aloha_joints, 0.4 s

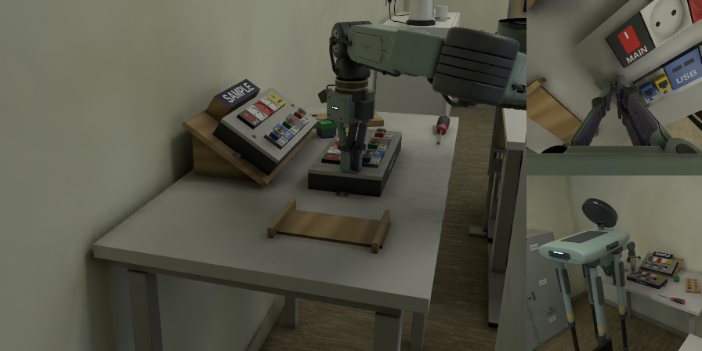R joints -71 102 81 136 75 87 -23, 550 7 61, 0 0 -100, -67 -74 0, 8. Torso joints 618. Base. Camera 495 1167 464, 18 -92 -35, -98 -19 -1
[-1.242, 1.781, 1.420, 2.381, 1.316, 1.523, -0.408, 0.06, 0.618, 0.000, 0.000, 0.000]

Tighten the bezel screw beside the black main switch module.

[-1.219, 1.688, 1.390, 2.363, 1.360, 1.616, 0.549, 0.00, 0.618, 0.000, 0.000, 0.000]
